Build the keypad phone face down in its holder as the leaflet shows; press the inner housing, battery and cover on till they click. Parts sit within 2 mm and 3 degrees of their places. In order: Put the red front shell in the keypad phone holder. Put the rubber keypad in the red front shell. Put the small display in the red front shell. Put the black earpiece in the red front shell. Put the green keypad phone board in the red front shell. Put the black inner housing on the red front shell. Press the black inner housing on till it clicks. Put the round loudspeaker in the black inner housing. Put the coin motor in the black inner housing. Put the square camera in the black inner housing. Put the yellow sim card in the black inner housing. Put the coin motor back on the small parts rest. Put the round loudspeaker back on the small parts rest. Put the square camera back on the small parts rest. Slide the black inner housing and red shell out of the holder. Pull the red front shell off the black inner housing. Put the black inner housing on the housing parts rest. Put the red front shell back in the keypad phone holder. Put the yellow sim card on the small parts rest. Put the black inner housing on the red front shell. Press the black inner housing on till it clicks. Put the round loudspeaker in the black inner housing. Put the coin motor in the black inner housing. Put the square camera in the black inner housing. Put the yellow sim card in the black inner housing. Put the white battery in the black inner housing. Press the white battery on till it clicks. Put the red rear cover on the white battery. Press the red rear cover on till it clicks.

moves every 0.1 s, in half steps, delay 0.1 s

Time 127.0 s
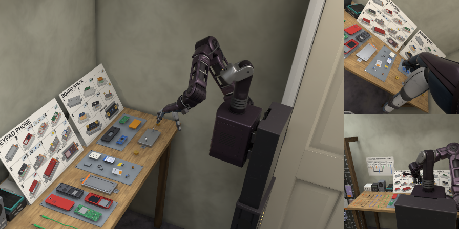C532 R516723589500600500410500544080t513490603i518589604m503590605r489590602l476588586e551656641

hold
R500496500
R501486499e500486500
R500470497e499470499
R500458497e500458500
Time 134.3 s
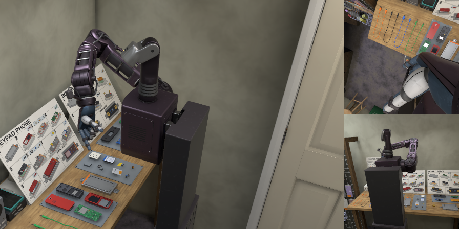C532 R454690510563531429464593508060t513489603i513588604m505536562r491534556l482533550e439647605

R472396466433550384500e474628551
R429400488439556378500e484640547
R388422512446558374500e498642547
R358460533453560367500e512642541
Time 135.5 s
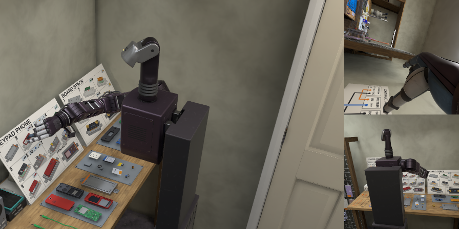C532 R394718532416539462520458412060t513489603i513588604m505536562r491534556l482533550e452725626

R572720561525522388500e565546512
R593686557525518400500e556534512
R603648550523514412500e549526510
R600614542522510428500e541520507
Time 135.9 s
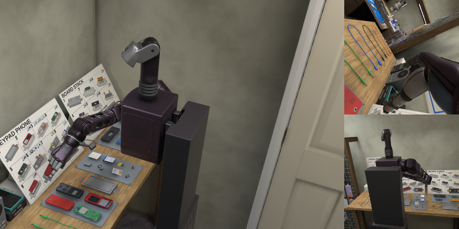C532 R415767548474595486474479406060t513489603i513588604m505536562r491534556l482533550e470738629

R589584533516506442500e534514506
R571558523513504456500e525510503
R549536516509502469500e516506502
R525516509506500483500e507502501
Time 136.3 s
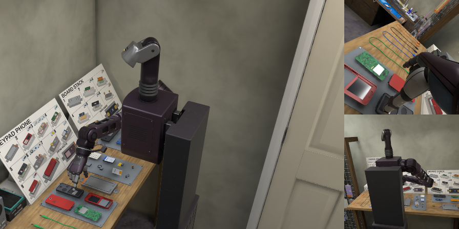C532 R431781553505600495466497406060t513489603i513588604m505536562r491534556l482533550e475740630

R507504501
R500500497
hold
hold
hold
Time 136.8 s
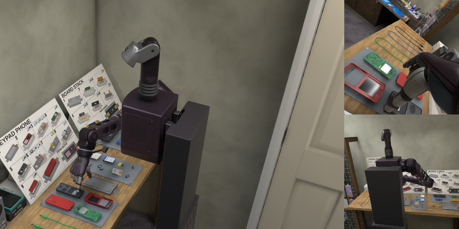C532 R433782554510599497467500406060t513489603i513588604m505536562r491534556l482533550e476740630

hold
hold
R499500496
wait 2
R514512497499500496500t500502501i500498501
R528526497499500493500t500509500i500491498
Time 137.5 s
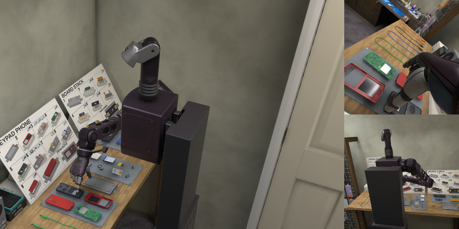C532 R433782554510599496467500406060t513489603i513587604m505536562r491534556l482533550e476740629

R544542496496500490500t500512496i500488493
R552554493496500487500t500511494
R548550495496500487500i500497494
R535536496497500491500i500499497
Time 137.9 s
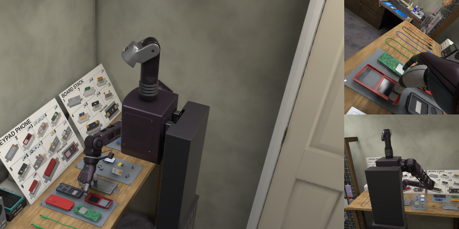C532 R443792553518598494467500406036t515507603i513575598m505536562r491534556l482533550e482743629

R520520497499500496500
Rt499496489
Rt499501494i500496499
Rt500510504i501487498m500500498r500500498l501500498
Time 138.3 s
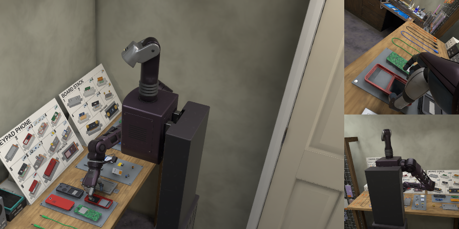C532 R447795553521597492467500406037t513505597i513573596m505536562r491534556l482533550e485744629

R500502497t500497502i500501500m500501500r500500499l501500500
R506510497t500497496m500500501
R511520494m500500501r500500501
R510526496
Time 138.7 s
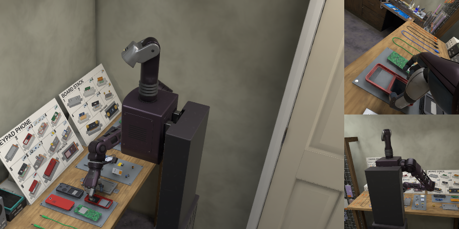C532 R448798553521597492467500406036t513506596i513573596m505537562r492534555l482533550e486745629

R507526496
R501520496
R500514497
R500508497
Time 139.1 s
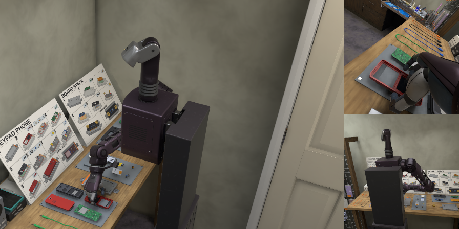C532 R449802552521597492467500406037t513506595i513573596m505537562r492534556l482533550e487746627

hold
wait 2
Rt500504496i500495496
hold
Rt500504497i500496497
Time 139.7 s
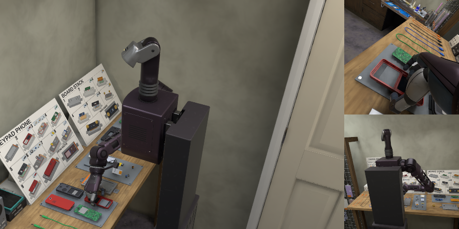C532 R449803552521597492467500406033t513508593i513570593m505537562r492534556l482533550e487746627

Rt500505499i500496499
Rt500504499
Rt500501500
Rt500503499i501495499m500500499r500500499l500500499
Rt500504499i501494498m500500497r500500497l500500498
hold
Rm500500497l501500498
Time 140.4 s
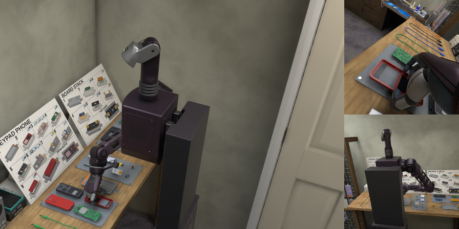C532 R449802552521597492467500406028t513511591i513567591m505537560r492534553l482533548e487746627

Rm500500497r500500498l501500498
Rr500500498
Rm500500497r500500498l500500498
R499496499
R499488499m500500498r500501498l500500498
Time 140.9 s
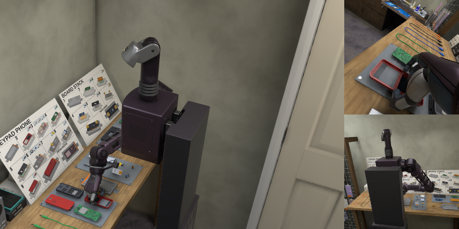C532 R449802552521597493467500406028t513511591i513567591m505537556r492534551l482533546e487746627

R500480503
R499474510
R494474528
R491480548i501494499m500501499r500501499l500501500
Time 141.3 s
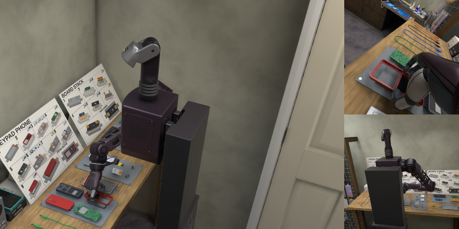C532 R449798554521598493467500406028t513511591i513567591m505537555r492534549l482533544e487745629

R490488566
R488496582
R489500581
R488502571
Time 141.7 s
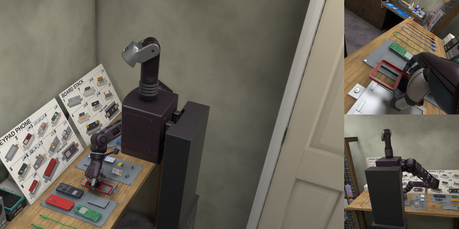C532 R446796570521598492467500406029t513511591i514567592m505538554r492535549l482534544e489738637

R491506548
R496514527
R500514511
hold
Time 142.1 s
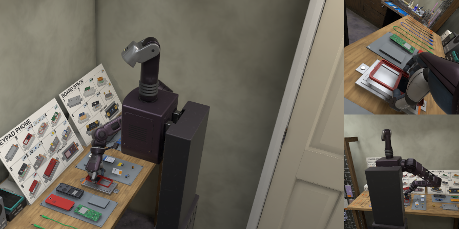C532 R445798579521597492467500406029t513511591i514568592m505538554r492535549l482534544e492734641

hold
R499500499
hold
R500504497500500497500
R500514497499500496500
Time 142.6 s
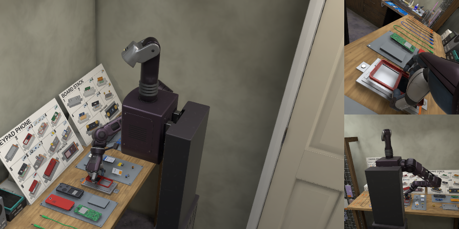C532 R445798579521597492467500406029t513511591i514568592m505538554r492535549l482534544e492734641

R499518496499502496500
R500516497
R499510499
R499504499
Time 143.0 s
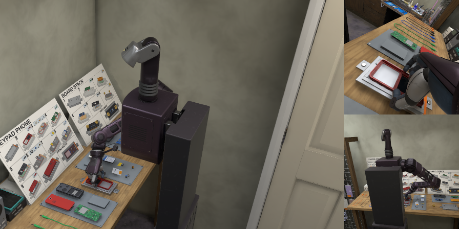C532 R445802579524597491466500406028t513511591i514568592m505538554r492535549l482534544e491735640

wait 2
Rt500502500i500497500
Rt499500500i500499500
Rt499498500i500502500
Rt500496502i500505503
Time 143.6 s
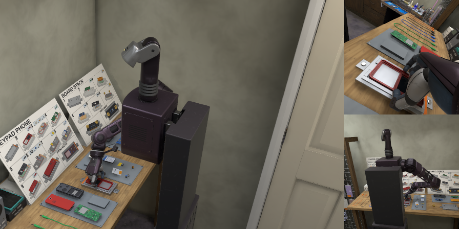C532 R445802579524597491466500406029t513511591i513567592m505538554r492535549l482534544e491736640

Rt500495503m500500501r500500501l500500501
Rt500497502m500499504r500498503l500500502
Ri499500500m500500505l500500503
Rt501499500m500500505r500499503
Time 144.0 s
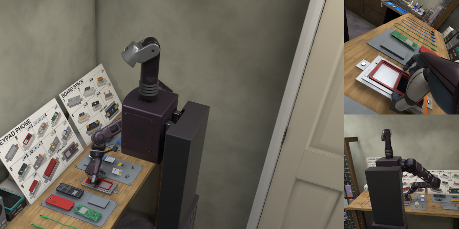C532 R445802579523597491466500406035t513507594i513572595m505537556r492534551l482534546e491736640

Rm500500503
hold
Rt499500500r500500501l500499501
R500490500t499502500i500499500m500500502r500500503l500499503
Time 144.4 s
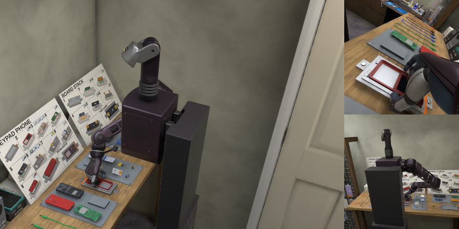C532 R445802579523597491466500406036t514506594i512572594m505537560r492534553l482534548e491736640

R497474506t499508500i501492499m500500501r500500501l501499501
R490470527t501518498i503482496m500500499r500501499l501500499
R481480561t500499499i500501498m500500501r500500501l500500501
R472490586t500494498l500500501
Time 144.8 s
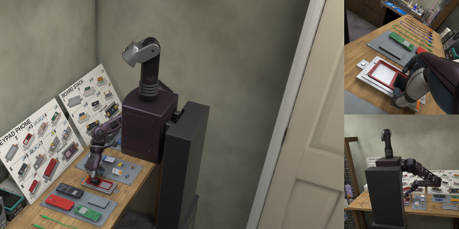C532 R444797584523597492466500406018t513517593i514560592m505537561r492534554l482533549e491733642

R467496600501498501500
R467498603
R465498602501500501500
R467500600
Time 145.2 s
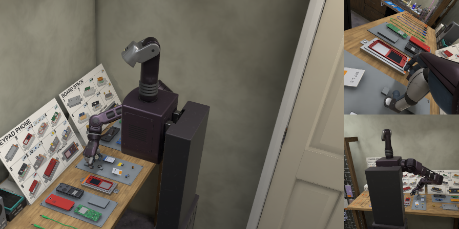C532 R436796609522597492466500406032t513509591i513570592m505537562r492533556l482533550e490728646

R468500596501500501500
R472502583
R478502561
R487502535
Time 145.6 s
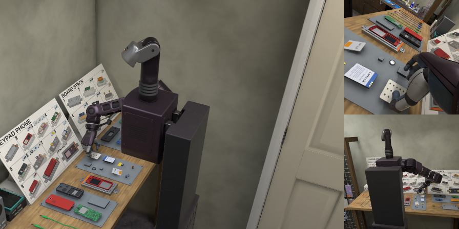C532 R430797627522597491466499406032t513509591i513570592m505537562r492533556l482533550e484727645

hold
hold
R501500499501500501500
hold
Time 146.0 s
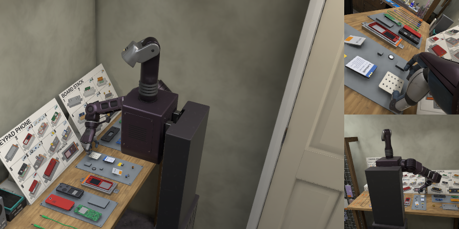C532 R429797628522597492466500406032t513509591i513570592m505537562r492533556l482533550e483727644

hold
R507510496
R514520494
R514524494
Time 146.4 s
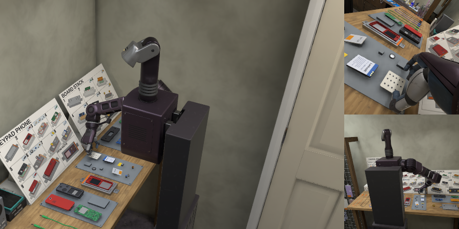C532 R430799628521597492466500406032t513509591i513570592m505537562r492533556l482533550e484727644

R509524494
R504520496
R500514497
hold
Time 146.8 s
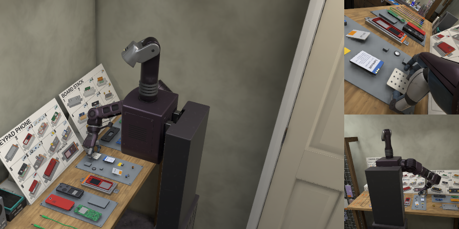C532 R432804628521597492466500406032t513509591i513570592m505537562r492533556l482533550e484730642

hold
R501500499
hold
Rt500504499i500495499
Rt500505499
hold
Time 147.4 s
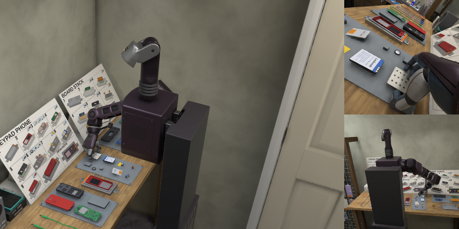C532 R432804628521597492466500406029t513511591i513568592m505537562r492533556l482533550e484730642

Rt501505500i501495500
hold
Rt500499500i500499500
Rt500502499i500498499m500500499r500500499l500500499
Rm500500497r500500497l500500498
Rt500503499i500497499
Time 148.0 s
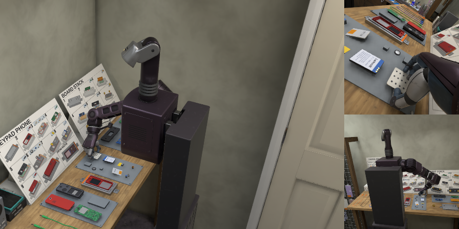C532 R432804628521597492466500406024t513514590i513564591m505537561r492533554l482533549e484730642

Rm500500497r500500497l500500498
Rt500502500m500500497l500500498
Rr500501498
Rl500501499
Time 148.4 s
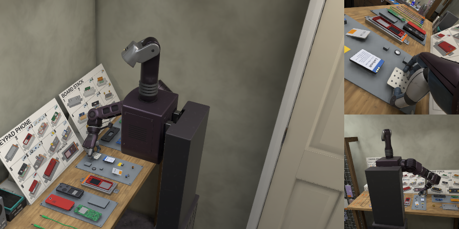C532 R432804628521597492466500406024t513514590i513564591m505537557r492534551l482533546e484730642

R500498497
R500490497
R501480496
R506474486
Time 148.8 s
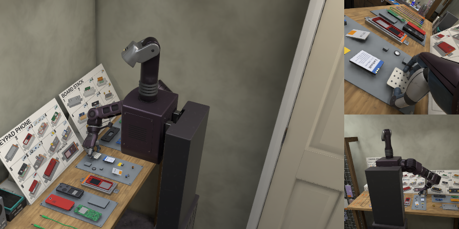C532 R432803628521597492466500406024t513514591i513564591m505537557r492534551l482534546e484730643

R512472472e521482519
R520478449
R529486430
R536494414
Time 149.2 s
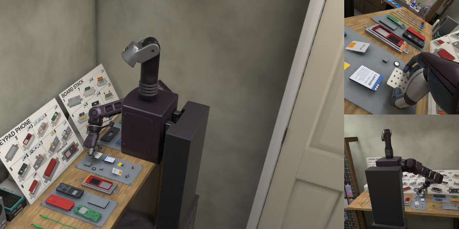C532 R436798618521597493466500406024t513514591i513564591m505537557r492534551l482534546e491726646

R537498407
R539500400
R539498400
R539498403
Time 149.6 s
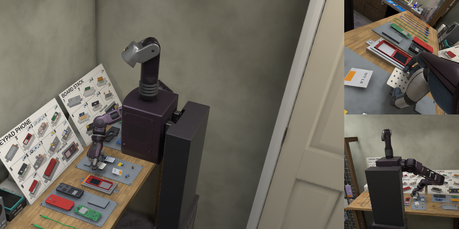C532 R444797597521597493466500406024t513514591i513564591m505537557r492534551l482534546e496728646

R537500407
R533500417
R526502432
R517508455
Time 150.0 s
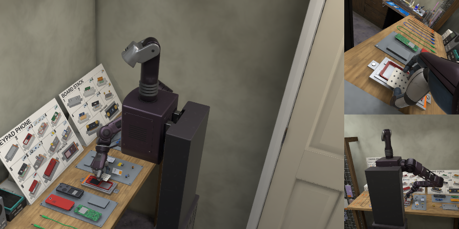C532 R451797580521597493466500406024t513514591i513564591m505537557r492534551l482534546e497733643

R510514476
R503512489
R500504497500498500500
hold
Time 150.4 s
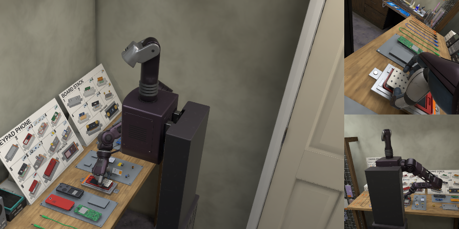C532 R452800577521597492466500406024t513514591i513564591m505537557r492534551l482534546e497735641

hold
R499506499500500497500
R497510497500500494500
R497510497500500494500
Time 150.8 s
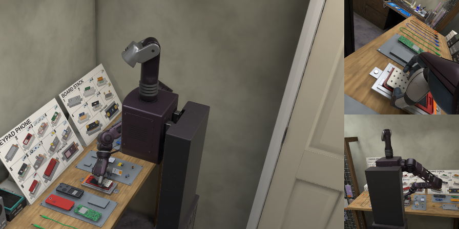C532 R452800577523597492467500406024t513514591i513564591m505537557r492534551l482534546e496735641

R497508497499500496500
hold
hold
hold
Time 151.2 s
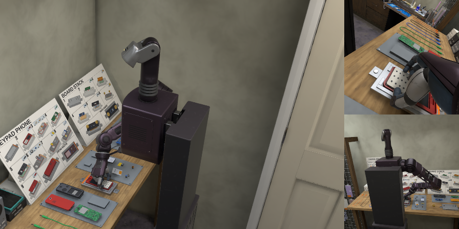C532 R452802577525596492467500406024t513514591i513564591m505537557r492534551l482534546e495736640

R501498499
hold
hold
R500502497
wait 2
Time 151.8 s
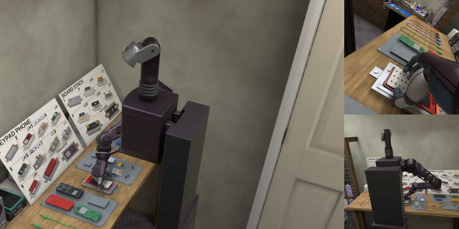C532 R452802577525596492467500406024t513514591i513564591m505537557r492534551l482534546e495736640

hold
Rt499501500i500499500
Rt500499500i500499500
Rt499498500i500502500
Rt499496500i499504500
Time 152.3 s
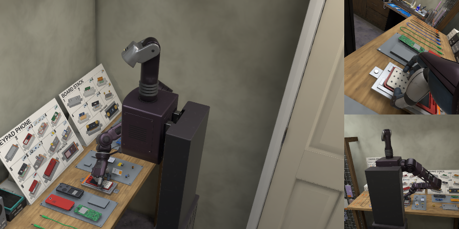C532 R452802576525596492467500406024t513514591i513564591m505537557r492534551l482534546e495736640

Rt500497500m500500501r500500501l500500501
Rm500500502
Rt500499500i500501500r500500501
Rt500499500
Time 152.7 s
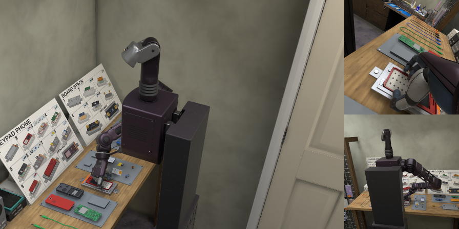C532 R452802576525596492467500406030t513510591i513568591m505537559r492534552l482534547e495736640

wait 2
R500486500t500502500i500498500m500500503r500499504l501499503
R503472506503496503500t500508499i501493499m500500502r500500502l501499502
R510472527504490510500t500501500i500499500m500500503r500500503l500499502
R517480548504484518500l500500501
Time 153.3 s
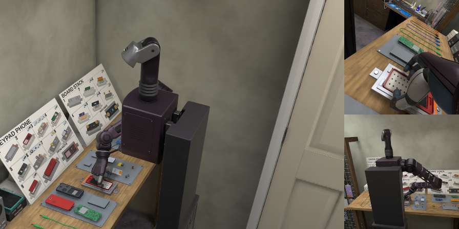C532 R453798578523597493469501405023t513514590i513564591m505537561r492534554l482533549e497733643

R521490564504480521500
R524498569504478521500
R524500569504478521500
R521500564503480520500
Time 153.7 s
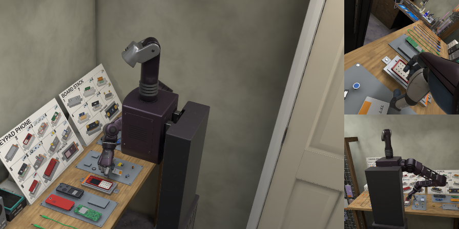C532 R457796592508600499484500401027t513512591i513567591m505537562r492534556l482533550e505723649

R515506550503484517500
R511512534501488513500
R506508517
R501502504
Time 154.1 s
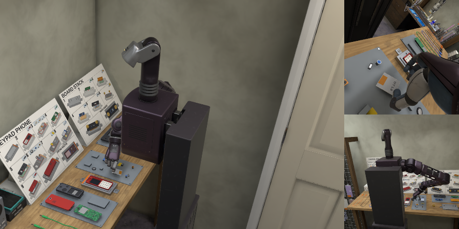C532 R460798602497600500494500400028t513511591i513567591m505537563r492534556l482533550e509719651

R499500499500500500500
hold
hold
R507510496501500501500
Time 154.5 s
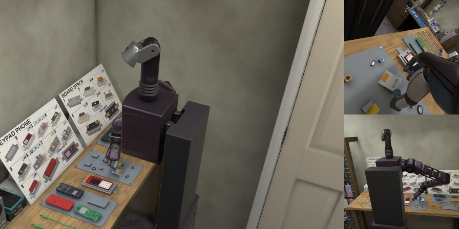C532 R460798603497600500494500400028t513511591i513567591m505537563r492534556l482533550e509719651

R513522496
R511526497
R507524499
R503520497e494506497
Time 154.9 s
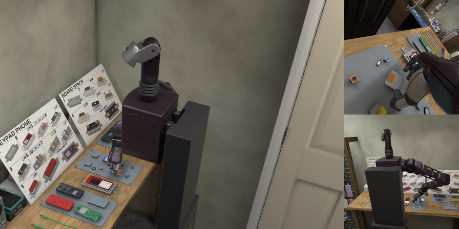C532 R462802602496600500494500400028t513511591i513567591m505537563r492534556l482533550e510720650

R499514499
R499508499
R499502499
hold
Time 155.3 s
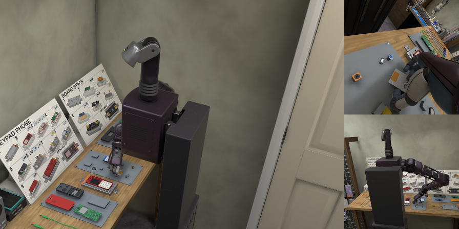C532 R462805602496600500494500400028t513511591i513567591m505537563r492534556l482533550e509722650

hold
Rt501505500i501495501
hold
Ri501495500
Rt500502500i500495500
